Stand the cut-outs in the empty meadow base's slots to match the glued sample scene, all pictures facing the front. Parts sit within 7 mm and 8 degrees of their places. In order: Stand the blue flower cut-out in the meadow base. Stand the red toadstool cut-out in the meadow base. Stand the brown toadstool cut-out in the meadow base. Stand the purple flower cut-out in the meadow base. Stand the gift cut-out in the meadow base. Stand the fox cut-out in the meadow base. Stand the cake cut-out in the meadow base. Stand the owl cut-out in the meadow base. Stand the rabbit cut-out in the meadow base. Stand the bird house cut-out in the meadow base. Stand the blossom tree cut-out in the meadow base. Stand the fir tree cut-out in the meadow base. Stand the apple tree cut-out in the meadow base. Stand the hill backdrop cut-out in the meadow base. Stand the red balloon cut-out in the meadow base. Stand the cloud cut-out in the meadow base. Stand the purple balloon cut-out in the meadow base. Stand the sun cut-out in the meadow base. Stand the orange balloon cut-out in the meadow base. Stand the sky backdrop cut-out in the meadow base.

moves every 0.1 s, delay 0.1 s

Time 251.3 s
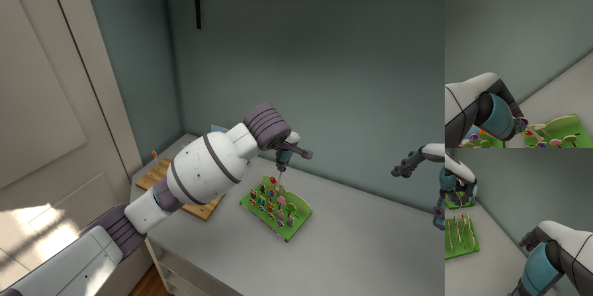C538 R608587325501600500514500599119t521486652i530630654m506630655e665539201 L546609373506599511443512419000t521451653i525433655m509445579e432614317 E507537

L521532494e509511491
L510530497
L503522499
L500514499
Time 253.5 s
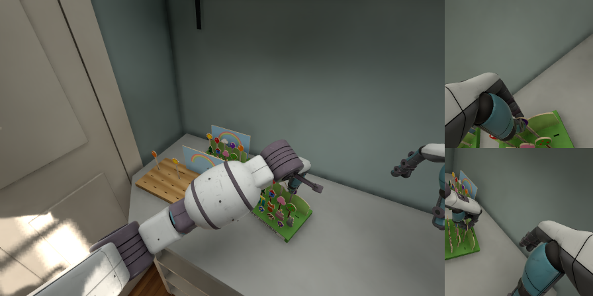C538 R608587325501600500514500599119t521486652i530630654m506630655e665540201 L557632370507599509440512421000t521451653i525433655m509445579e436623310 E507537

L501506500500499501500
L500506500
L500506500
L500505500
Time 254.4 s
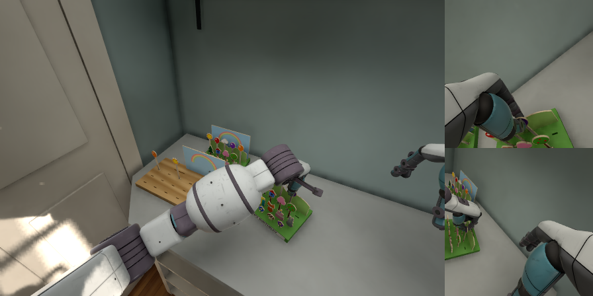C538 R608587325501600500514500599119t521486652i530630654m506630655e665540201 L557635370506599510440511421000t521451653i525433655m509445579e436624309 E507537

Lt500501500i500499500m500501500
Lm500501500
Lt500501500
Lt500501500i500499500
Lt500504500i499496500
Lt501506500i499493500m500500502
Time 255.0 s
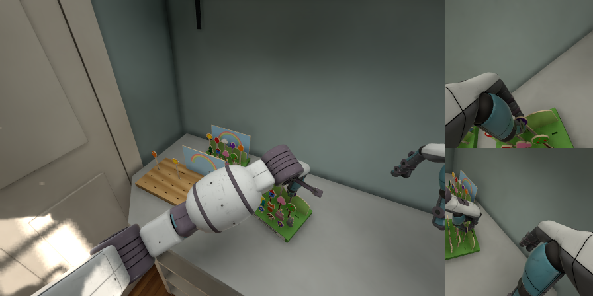C538 R608587325501600500514500599119t521486652i530630654m506630655e665540201 L557636370506599509440511421000t521453653i525431655m509446579e436624308 E507537

Li499495500m500501508
Lm500500507
Lt500501500m500500505
Lm500500503
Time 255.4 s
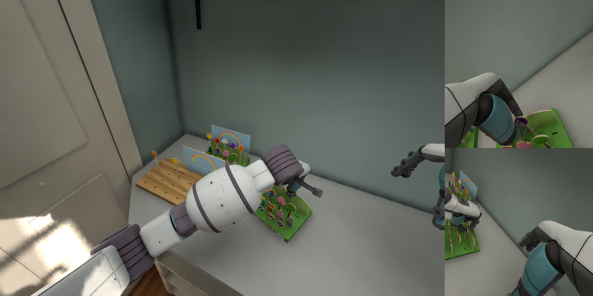C538 R608587325501600500514500599119t521486652i530630654m506630655e665540201 L557636370506599509440511421002t522458653i524425655m509446585e436624309 E507537

Lm500500503
hold
Lm500500503
Lm500500503
L500497500
L500491500m500499502
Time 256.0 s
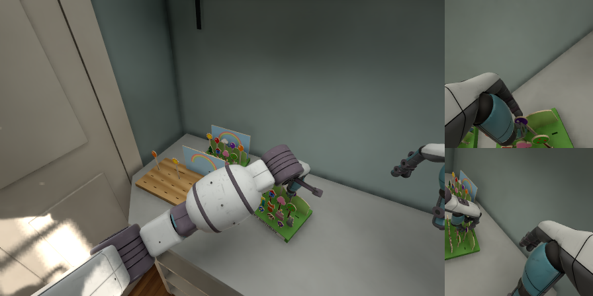C538 R608587325501600500514500599119t521486652i530630654m506630655e665540201 L557636370506599509440511421003t521459653i524425655m509446591e436624309 E507537

L498482501
L494474502e498490510
L485472505500499500500e491488510
L469477511498497499500e479491507
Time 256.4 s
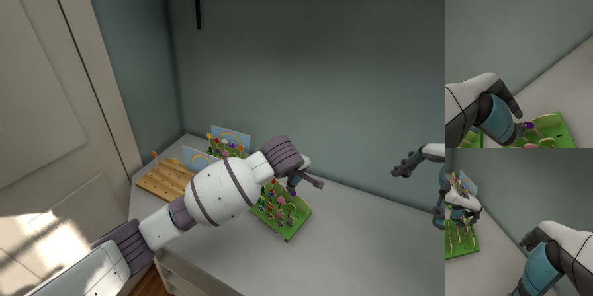C538 R608587325500600500514500599119t521486652i530630654m506630655e665540201 L555627370506599510440511421003t521459653i524425655m509445592e436622311 E507537

L454486517496496499500e468494502
L447493520494497498500e463496498
L445494522493497498500e462494497
L445496521492497498500
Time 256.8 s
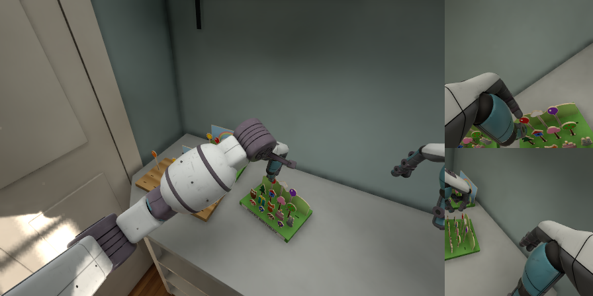C538 R608587325500600500514500599119t521486652i530630654m506630655e665540200 L537621377508600504444508417003t521459653i524425655m509445592e425619312 E507537

L445497520492497498500
L445496521494496498500
L445496521495496499500
L445496520497496499500
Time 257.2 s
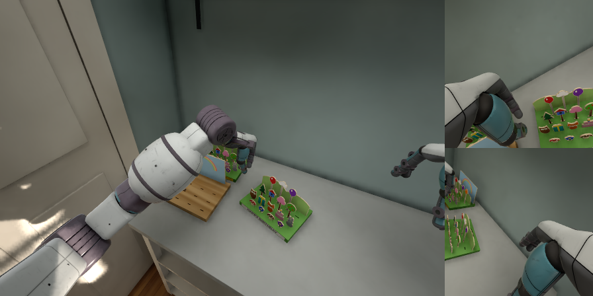C538 R608587325500600500514500599119t521486652i530630654m506630655e665540200 L514620386511599495449501414003t521459653i524425655m509445592e409616310 E507537

L445496519500496500500
L445497519503496500500
L446496518505496501500
L446496518506495502500e464491486
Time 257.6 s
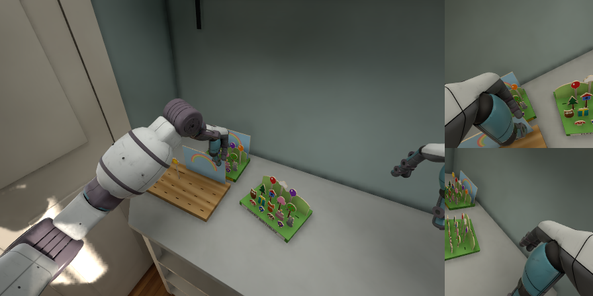C538 R608587325500600500514500599119t521486652i530630654m506630655e665540200 L491618394512599497454503411003t521459653i524425655m509445592e395614306 E507537

L446496518508495502500e464490484
L445497518508495503500
L445497518508495503500
L447497518506495502500
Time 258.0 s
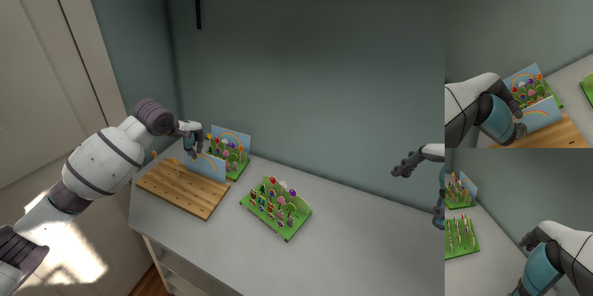C538 R608587325500600500514500599119t521486652i530630654m506630655e665540201 L468616402508599508460511409003t521459653i524425655m509445592e380610299 E507537

L449499517505495501500
L456504515503496501500
L466512511502497501500
L480517507
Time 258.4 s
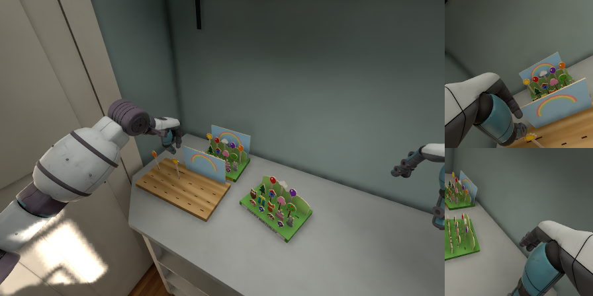C538 R608587325500600500514500599119t521486652i530630654m506630655e665540201 L449616408506599514465516408003t521459653i524425655m509445592e370607293 E507537

L491517503
L499510501
hold
L500500500
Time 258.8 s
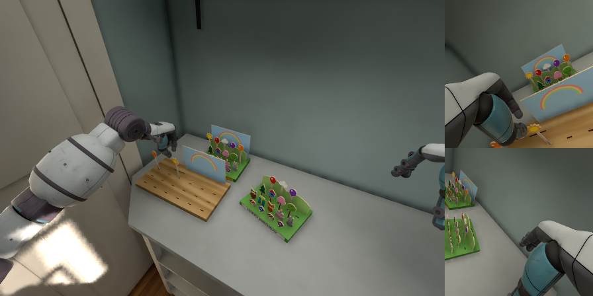C538 R608587325500600500514500599119t521486652i530630654m506630655e665540201 L444622410506599515466516407003t521459653i524425655m509445592e368608290 E507537

hold
hold
L503505499
L505512499500499500500
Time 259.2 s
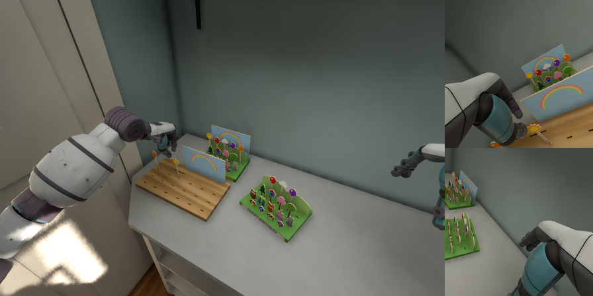C538 R608587325501600500514500599119t521486652i530630654m506630655e665540201 L444622410506599515466516407003t521459653i524425655m509445592e368608290 E507537

L506519498
L504521499
L502519499
L500514500
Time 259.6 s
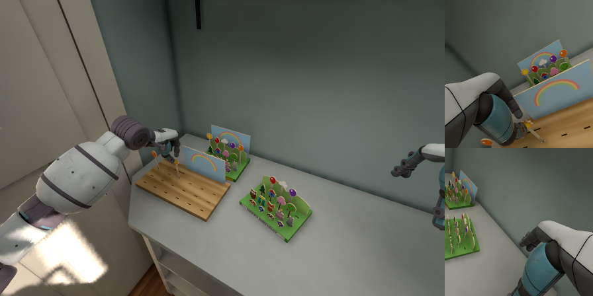C538 R608587325501600500514500599119t521486652i530630654m506630655e665540201 L446630410506599515467516407003t521459653i524425655m509445592e369611288 E507537

L500508499
hold
hold
hold
Lt500499500i500502500
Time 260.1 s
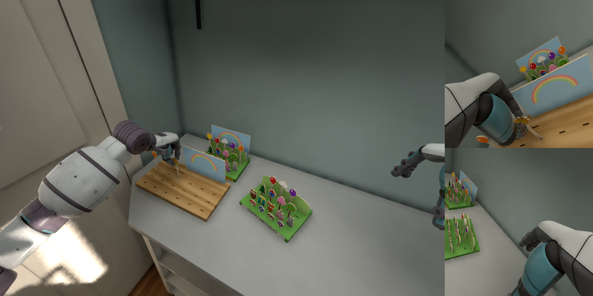C538 R608587325501600500514500599119t521486652i530630654m506630655e665540201 L446633410506599515467516407003t521459653i524425655m509445592e370613287 E507537

Lt500496500i501506500
hold
Lt500496500i501506500
Lt500496500i501506500
Lt500496500
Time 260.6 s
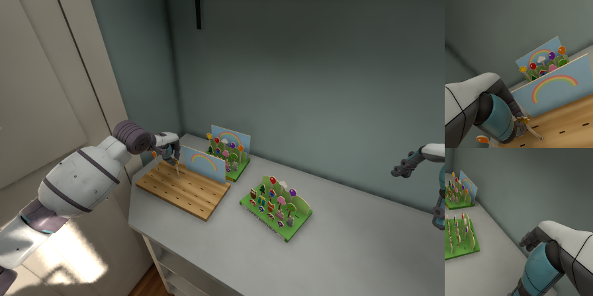C538 R608587325501600500514500599119t521486652i530630654m506630655e665540201 L446633410506599515467516407000t522455653i525431655m509445592e370613287 E507537

Lt500496500i500502499
Lt500498499i500505498
Lt500494498i501509497m500500498
Lt501490496i502514495m500501496
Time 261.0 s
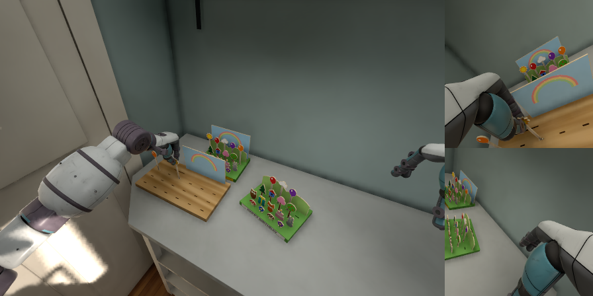C538 R608587325501600500514500599119t521486652i530630654m506630655e665540201 L446633410506599515467516407000t522453653i525433655m509445592e370613287 E507537

L500498500t501489496
L500492500t501489496m500500496
L500483500i502513496m500500496
L501472500m500500496
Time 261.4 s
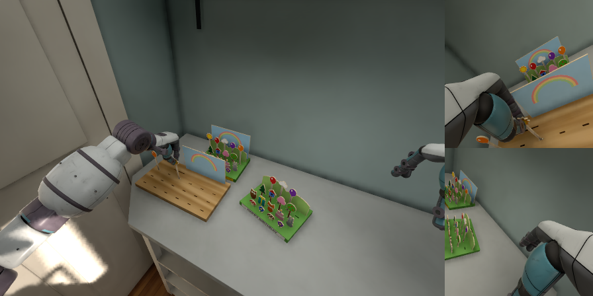C538 R608587325501600500514500599119t521486652i530630654m506630655e665540200 L446632409506599515467516407000t522452653i525435655m509446588e370612287 E507537

L503467500500501500500m500500496
L508459499500502501500
L514455498500503502500t502488496m500500496
L524454496501503504500
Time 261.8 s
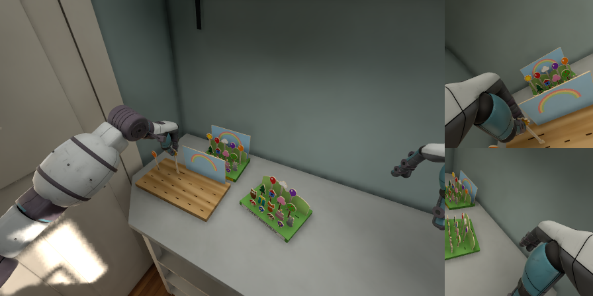C538 R608587325501600500514500599119t521486652i530630654m506630655e665540201 L447618409506599516465517408000t521453653i525435655m509446583e370608292 E507537

L533458494501503505500
L542464492501503505500i502511496m500499498e522487530
L546471492501503505500
L550477491501504505500
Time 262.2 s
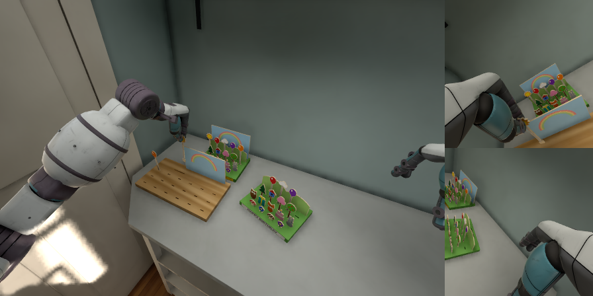C538 R608587325501600500514500599119t521486652i530630654m506630655e665539201 L460601407500599517461516409000t521453653i525436655m509446580e376602303 E507537

L552482490501504505500
L553487490501503503500
L554491490501504502500
L554493490500504500500
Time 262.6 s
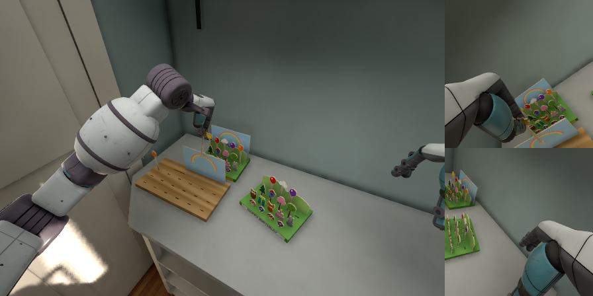C538 R608587325501600500514500599119t521486652i530630654m506630655e665539201 L481593403495598519455515412000t521453653i525435655m509445579e390600314 E507537

L554494490499504499500
L553498490498504498500
L553503491498505497500e535501511
L552509491497505496500e532505507
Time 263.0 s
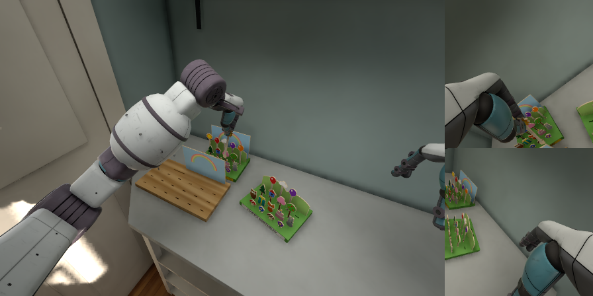C538 R608587325501600500514500599119t521486652i530630654m506630655e665539201 L504590399496598518450514414000t521453653i525435655m509445579e407600321 E507537

L550515491497505495500e531509503
L545525492497505495500
L539533493497504496500
L530541495498504497500
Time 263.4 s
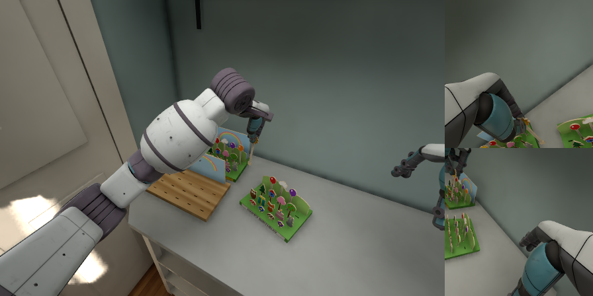C538 R608587325501600500514500599119t521486652i530630654m506630655e665539201 L525597395503599513445513417000t521453653i525435655m509445579e420603322 E507537

L521543496499504497500
L512542497499504498500
L506536499
L502526500
